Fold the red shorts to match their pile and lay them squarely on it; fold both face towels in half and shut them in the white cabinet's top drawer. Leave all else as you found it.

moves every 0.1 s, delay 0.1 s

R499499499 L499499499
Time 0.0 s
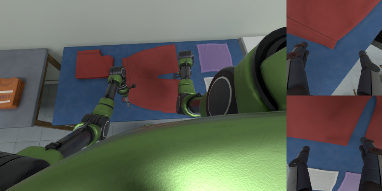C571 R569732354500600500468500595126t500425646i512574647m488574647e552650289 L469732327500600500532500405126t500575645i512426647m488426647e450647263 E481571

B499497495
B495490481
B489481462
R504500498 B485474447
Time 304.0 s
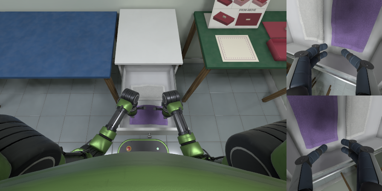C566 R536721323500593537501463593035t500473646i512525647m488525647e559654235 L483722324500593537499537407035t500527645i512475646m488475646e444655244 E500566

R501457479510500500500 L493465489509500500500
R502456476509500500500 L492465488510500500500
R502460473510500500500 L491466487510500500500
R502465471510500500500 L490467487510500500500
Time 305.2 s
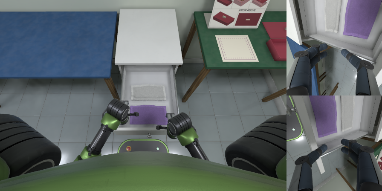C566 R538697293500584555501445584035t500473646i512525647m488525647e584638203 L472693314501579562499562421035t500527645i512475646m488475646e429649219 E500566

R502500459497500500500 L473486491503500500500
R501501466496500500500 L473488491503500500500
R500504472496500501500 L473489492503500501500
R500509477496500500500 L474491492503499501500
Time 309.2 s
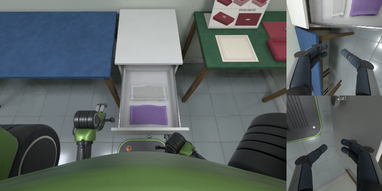C566 R537725270500591541501459591035t500473646i512525647m488525647e597636209 L445685308500572569499569428035t500527645i512475646m488475646e446640197 E500566

R500500506
R500500509501500500500
R500500510502500500500
R500500512503500500500
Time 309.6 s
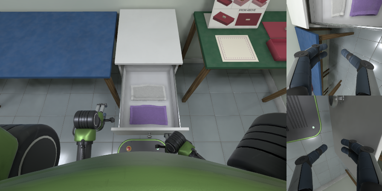C566 R538725272500591541501459591035t500473646i512525647m488525647e595637208 L445685308500572569499569428035t500527645i512475646m488475646e446640197 E500566

R500500513
R500501516503500500500
R500501518504500500500
R499501522504500500500
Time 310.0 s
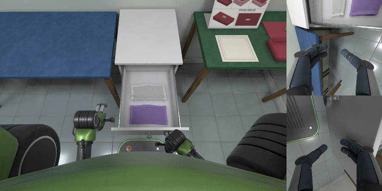C566 R538725276500590544501456590033t500473646i512523646m488524646e591638207 L445685308500572569499569428035t500527645i512475646m488475646e446640197 E500566

R499501523504500500500m500502500
R499501526504500500500i500503500
R499501527505500500500i500504501m500503501
R499501529505500500500m500504501
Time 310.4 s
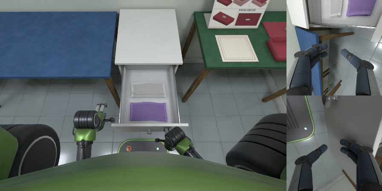C566 R538725284500588548501452588033t500473646i512523646m488523646e585640206 L445685308500572569499569428035t500527645i512475646m488475646e446640197 E500566

R499501530506500500500i500505501
R499500532506500500500
R499500532506500500500i500505500m500504500
R499500532506500500500
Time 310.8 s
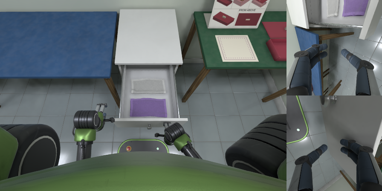C566 R538726293500584554501446584033t500473646i512523647m488524647e579643207 L445685308500572569499569428035t500527645i512475646m488475646e446640197 E500566

R499500532506500500500i500506501
R499501531506500500500m500504501
R500501532506500500500m500504501
R500501532506500500500
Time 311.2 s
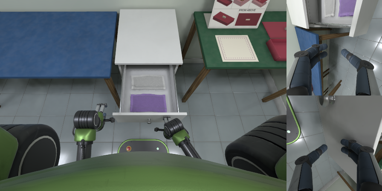C566 R538726302500581559501441581035t500473646i512525647m488525647e574645210 L445685308500572569499569428035t500527645i512475646m488475646e446640197 E500566

R500500532506500500500
R499500531506500500500m500503500
R499500531506500500500i500504500
R499501532506500500500
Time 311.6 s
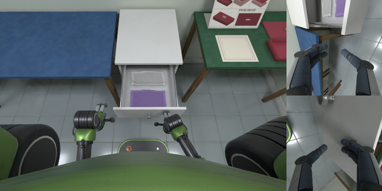C566 R538726312500577564501436577035t500473646i512526647m488526647e569648214 L445685308500572569499569428035t500527645i512475646m488475646e446640197 E500566

R499501532506500500500m500502500
R499500532506500500500
R499500532506500500500
R499500532506500500500
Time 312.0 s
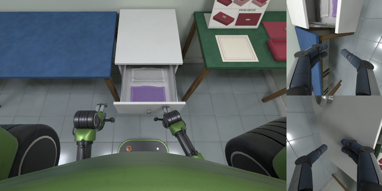C566 R538727321500573569501431573035t500473646i512526647m488526647e566650219 L445685308500572569499569428035t500527645i512475646m488475646e446640197 E500566

R500500532506500500500
R500500532506500500500i500503501
R500500532506500500500
R499501532506500500500m500502501
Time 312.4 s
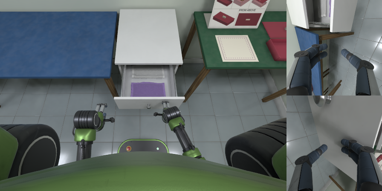C566 R538727330500569573501427569035t500473646i512525646m488525646e564651223 L445685308500572569499569428035t500527645i512475646m488475646e446640197 E500566

R499501532506500500500i500504501
R499501532506500500500
R499501532506500500500
R499501532506500500500
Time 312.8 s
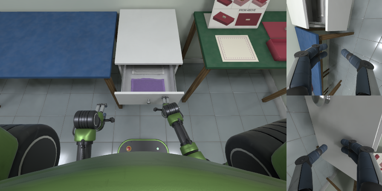C566 R537727341500563578501422563035t500473646i512525647m488525647e561653230 L445685308500572569499569428035t500527645i512475646m488475646e446640197 E500566

R499501532506500500500
R499501531506500500500
R499500532506500500500
R499500532506499500500i500504501
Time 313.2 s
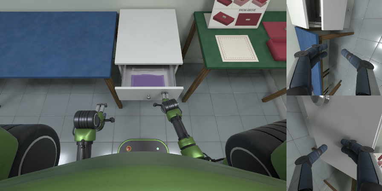C566 R537728350500558582501418558035t500473646i512525647m488525647e559654237 L445685308500572569499569428035t500527645i512475646m488475646e446640197 E500566

R499500532506499500500
R499500532506500500500
R499501532506500500500
R499500532506500500500
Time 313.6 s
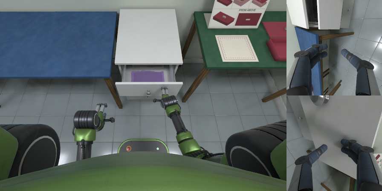C566 R537728360500552585500415552035t500473646i512525647m488525647e557655244 L445685308500572569499569428035t500527645i512475646m488475646e446640196 E500566

R499500532506500500500
R499500532506500500500
R499500532506500500500
R499500532506500500500
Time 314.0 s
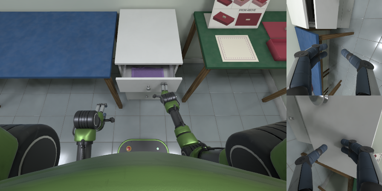C566 R537729368500548588500412548035t500473646i512525647m488525647e555655249 L445685308500572569499569428035t500527645i512475646m488475646e446640196 E500566

R499500531506500500500
R499500530506500500500
R500500529506500500500
R500500527
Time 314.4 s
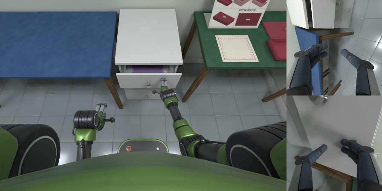C566 R537729379500541591500409541035t500473646i512525647m488525647e553654259 L445685308500572569499569428035t500527645i512475646m488475646e446640196 E500566

R500500525503500500500
R499499523
R499499520
R499499518i500504501
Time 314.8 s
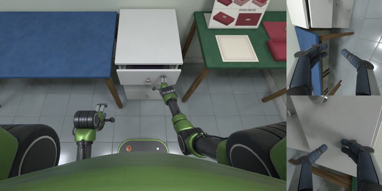C566 R537729386500538592500408538035t500473646i512525647m488525647e552653265 L445685308500572569499569428035t500527645i512475646m488475646e446640196 E500566

R500499516
R500499514
R500499512
R499499510
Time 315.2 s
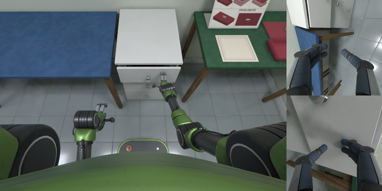C566 R537729391500538593500407538035t500473646i512526647m488525647e551651271 L445685308500572569499569428035t500527645i512475646m488475646e446640196 E500566

R499499508
Ri500503501
hold
hold
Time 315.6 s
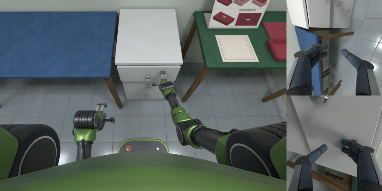C566 R537729393500538593500407538035t500473646i512526647m488526647e551651273 L445685308500572569499569428035t500527645i512475646m488475646e446640196 E500566

L500500499
hold
Ri500502501m500501500
R500499502
R500499504
R500500505
R500500506
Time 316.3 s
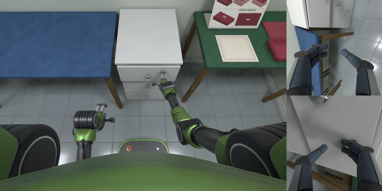C566 R537729394500538593500407538035t500473646i512525647m488525647e551651274 L445685308500572569499569428035t500527645i512475646m488475646e446640196 E500566

R499500507
R499499508i500502500m500499500
R499499508
R500499507
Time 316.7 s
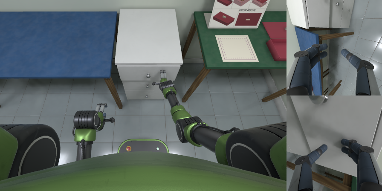C566 R537729395500538593500407538035t500473646i512526647m488526647e551650276 L445685308500572569499569428035t500527645i512475646m488475646e446640196 E500566

R500499507
R500499507
R500499506
R500500504i500499500
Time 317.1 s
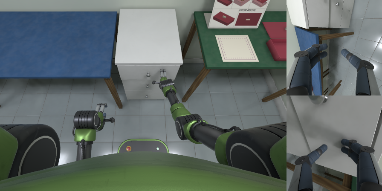C566 R537729398500538593500407538036t500473646i512527647m488525647e550649279 L445685308500572569499569428035t500527645i512475646m488475646e446640196 E500566

R500500503
R500499503
R500499503
R500499503i500499500
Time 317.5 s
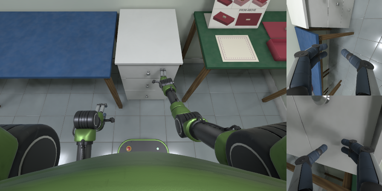C566 R537729399500538593500407538035t500473646i512526647m488525647e550648281 L445685308500572569499569428035t500527645i512475646m488475646e446640196 E500566

R500500503
R500499503
R500499503
R500499503
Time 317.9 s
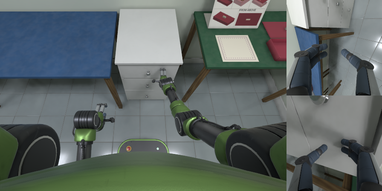C566 R537729401500538593500407538035t500473646i512525647m488525647e550647283 L445685308500572569499569428035t500527645i512475646m488475646e446640196 E500566

R500499503
R500499504
R500499505
R500500506
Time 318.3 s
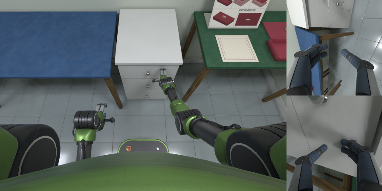C566 R537729401500538593500407538034t500473646i512524646m488524646e550647284 L445685308500572569499569428035t500527645i512475646m488475646e446640196 E500566

R500500500i500502501m500502501
hold
Ri500503501m500503501
R500499500i500503501
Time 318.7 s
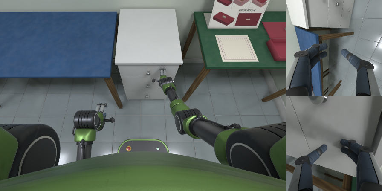C566 R537730401500538593500407538034t500473646i512524646m488524646e550647283 L445685308500572569499569428035t500527645i512475646m488475646e446640196 E500566

Rm500503501
hold
Rt500497500i500506501m500506501 Lt500503500i500496500m500496500
R500498498t500489499i500516500m500516500 Lt500512500i500488500m500488500
R500498495t500481499i500528499m500527499 Lt500520500i500480500m500480500
R500497491499500500500t500475500i500539497m500538497 Lt500526500i500474500m500474500
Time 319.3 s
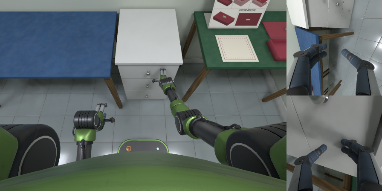C566 R537730401500538592500408538040t500470646i512527647m488527647e550647283 L445685308500572569499569428041t500530646i512471646m488471647e446640196 E500566

R500496489t500473500i500544494m500543494 Lt500528500i500472500m500472500
R500495487499500500500t500474501i500550490m500549490 Lt500526500i500474500m500474500
R501494485498500500500t500479500i500543487m500542487 Lt500521500i500481500m500481500
R501495482i500529489m500523493 Li500488500m500488500
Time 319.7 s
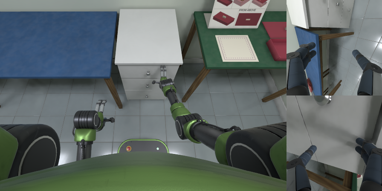C566 R537729397500539592500408539126t500436646i512579642m488579641e551650277 L445685308500572569499569428111t500565646i512437647m488437647e446640196 E500566

R502493480498499500500t500492499i500507498m500501502 Lt500507499i500492499m500492499
R502490477499499500500i500502500m500496504
R502490474499500500500i500500501m500493505
R503494470498500500500i500488506m500490505 Li500499500
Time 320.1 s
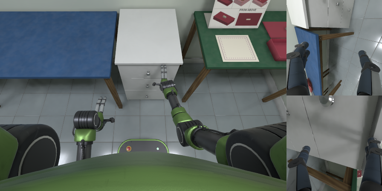C566 R538727390499542591500409542126t500425645i512590639m488585642e552652268 L445685308500572569499569428126t500575645i512427646m488427647e446640196 E500566

R503494471498500500500i500486506m500491504
R504493471497500500500i500491504m500493502
R504492469497500500500i500497500
R504491468497500500500i500498500
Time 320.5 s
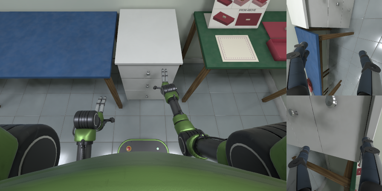C566 R539726381499545589500411545126t500425645i512576646m488574647e554654258 L445685308500572569499569428126t500575645i512426646m488427646e446640196 E500566

R505490467496500500500
R506488467496500500500
R507487466495500500500
R507486466495500500500
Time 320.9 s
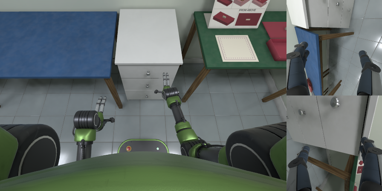C566 R541722371499549587500413549126t500425645i512574647m488574647e556655248 L445685308500572569499569428126t500575645i512426646m488427646e446640196 E500566

R508485466495500500500
R508484466495501500500
R509483466495501500500
R510482466495500500500
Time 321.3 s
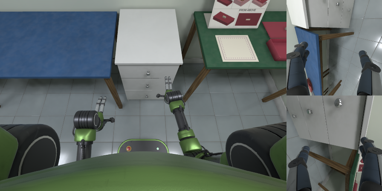C566 R543718361499553585500415553126t500425645i512574647m488574647e557654240 L445685308500572569499569428126t500575645i512426646m488426646e446640196 E500566

R510481466495500500500
R510481466495500501500
R510481467496500501500
R511481468496500500500
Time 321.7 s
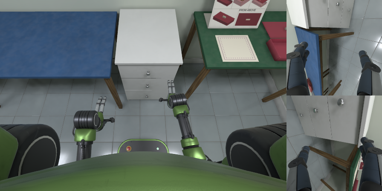C566 R546712349499559581500419559126t500425645i512574647m488574647e558653228 L445685308500572569499569428126t500575645i512426646m488426646e446640196 E500566

R511481469496500500500
R511481471496501500500
R510481472496501500500
R510482474496500500500
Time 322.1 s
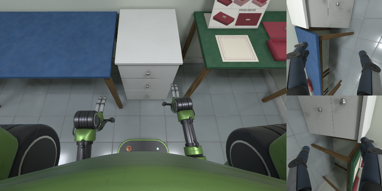C566 R549707340499562579501421562126t500425645i512574647m488574647e558651221 L445685308500572569499569428126t500575645i512426646m488426646e446640196 E500566

R509483476497500500500
R509485478497500500500
R508486480497500500500
R507487482
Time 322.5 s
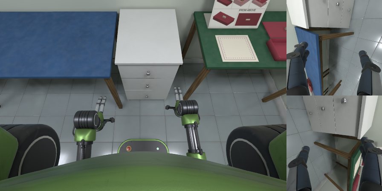C566 R553701331499565576501424565126t500425645i512574647m488574647e557648213 L445685308500572569499569428126t500575645i512426646m488426646e446640196 E500566

R506489485498500500500
R504493490
R502496495499501500500
hold
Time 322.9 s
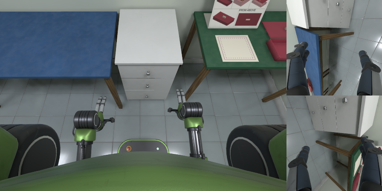C566 R555697327499567575501425567126t500425645i512574647m488574647e556647210 L445685308500572569499569428126t500575645i512426646m488426646e446640197 E500566

hold
hold
hold
hold
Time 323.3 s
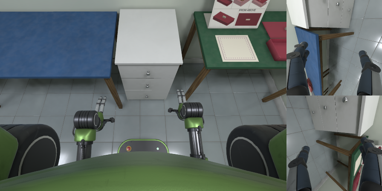C566 R555697326500567574501426567126t500425645i512574647m488574647e556647210 L445685308500572569499569428126t500575645i512426646m488426646e446640196 E500566

hold
hold
hold
hold
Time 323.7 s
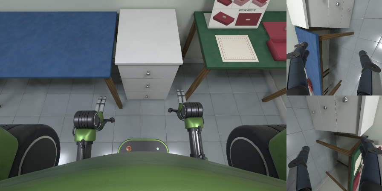C566 R555697326500567574501426567126t500425645i512574647m488574647e556647210 L445685308500572569499569428126t500575645i512426646m488426646e446640196 E500566

hold
hold
hold
hold
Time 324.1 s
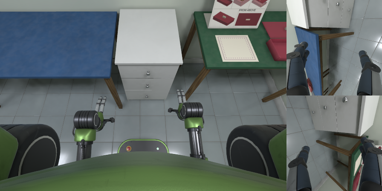C566 R555697326500567574501426567126t500425645i512574647m488574647e556647210 L445685308500572569499569428126t500575645i512426646m488426646e446640196 E500566

done
